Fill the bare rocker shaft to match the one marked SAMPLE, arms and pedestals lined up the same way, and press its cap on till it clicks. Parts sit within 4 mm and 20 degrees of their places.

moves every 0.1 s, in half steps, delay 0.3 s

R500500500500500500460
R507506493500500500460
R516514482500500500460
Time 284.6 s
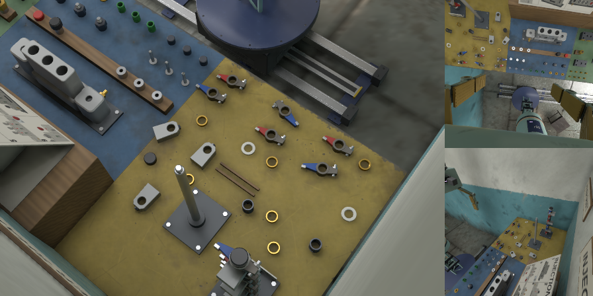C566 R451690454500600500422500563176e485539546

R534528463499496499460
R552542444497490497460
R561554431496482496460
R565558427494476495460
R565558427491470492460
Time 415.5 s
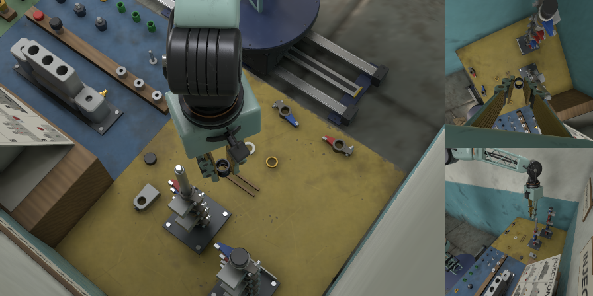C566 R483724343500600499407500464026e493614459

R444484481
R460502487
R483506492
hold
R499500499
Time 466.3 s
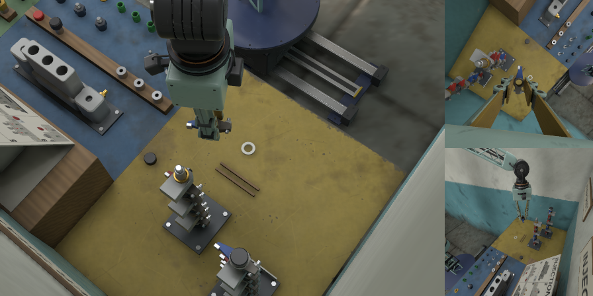C566 R479725363500600501523499597030e491595470

R473464470500538500500
R468466464500534500500
R463468457499530501500
R465478462497520500500
R474490473
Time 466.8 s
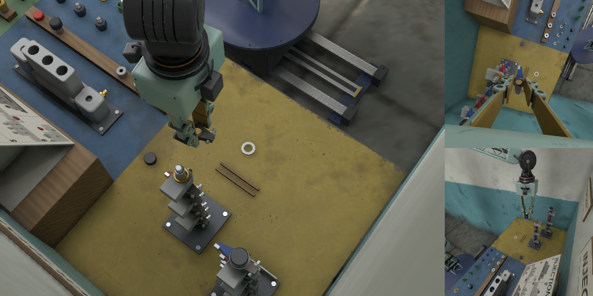C566 R472715355500600501554499584030e487601467

R487498485499502501500
hold
hold
R500498500
R499498499
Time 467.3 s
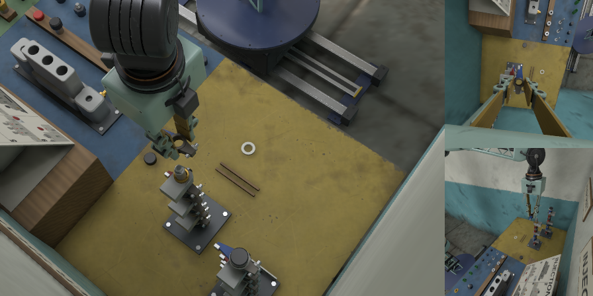C566 R466712349500600501562499578030e484608463

R498502490
R498502482499500499500
R499502466
R497504459
R499514463
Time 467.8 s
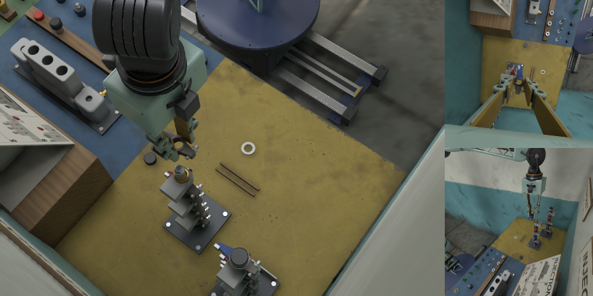C566 R466712347500600500562500578030e484610462

R499526477
R500528489
R500532497
R500534500
R500534500
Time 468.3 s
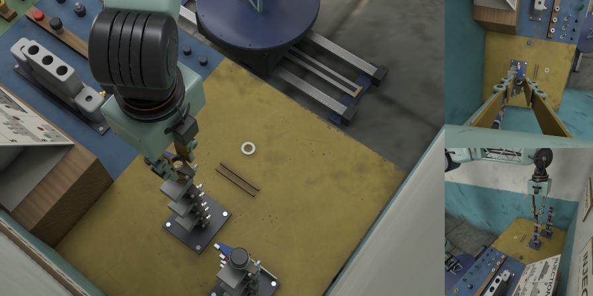C566 R466717340500600501562499578030e483622456

R499526499
R500518500500500500514
R500508500
hold
hold
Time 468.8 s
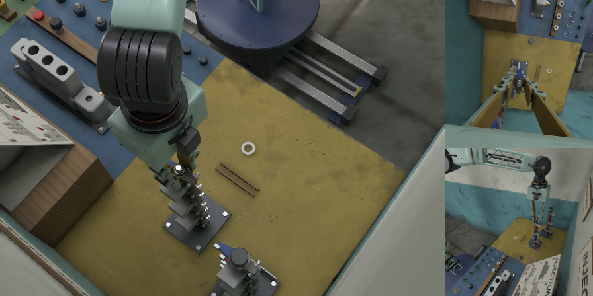C566 R466724340500600500562500578030e483623455

hold
hold
R488494510
R471484522
R448470541
R433464558500498500506
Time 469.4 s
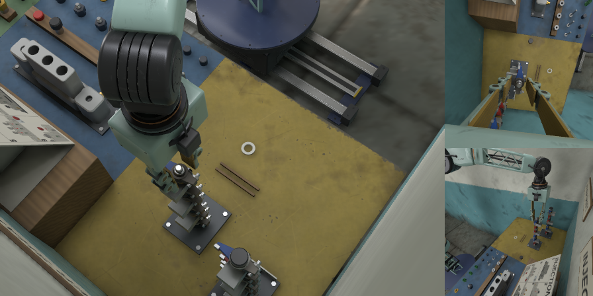C566 R465725340500600500562500578045e483622456

R426462573500492500500
R439468583500484500500
R482496587501474499500
R528528584503466500500
R556558569503462503500
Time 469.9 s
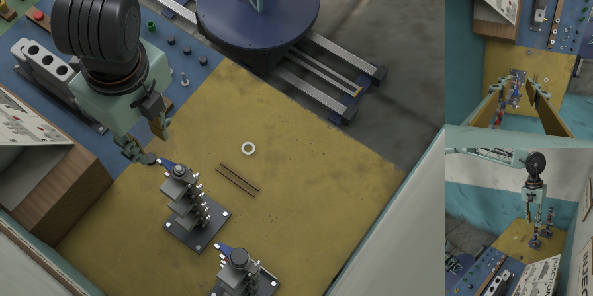C566 R449716358500600499556501583045e475603468

R564572554503462503500
R567582543504462501500
R568586536503462500500
R566588529503464500500
R565590525501464499500
